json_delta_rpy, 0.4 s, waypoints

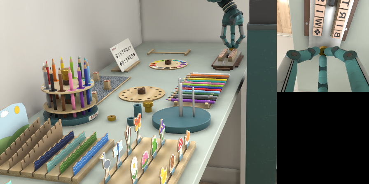R 35 -411 49, 0 0 -100, 91 -42 0, 11, tips 0 -17 153, 11 6 151, -11 6 151. Base. Camera -179 1640 515, 30 -90 -31, -95 -29 -6

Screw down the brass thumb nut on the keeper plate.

{"arm": {"position": {"x": 2.0, "y": -1.5, "z": 4.9}, "rotation": {"roll": 0.5, "pitch": -0.3, "yaw": 5.3}, "grip": 0.20, "thumb": {"thumb_x": 0.0, "thumb_y": 0.4, "thumb_z": 0.0}, "index": {"index_x": 13.1, "index_y": 8.1, "index_z": 6.2}, "middle": {"middle_x": -9.4, "middle_y": 6.1, "middle_z": 4.2}}}
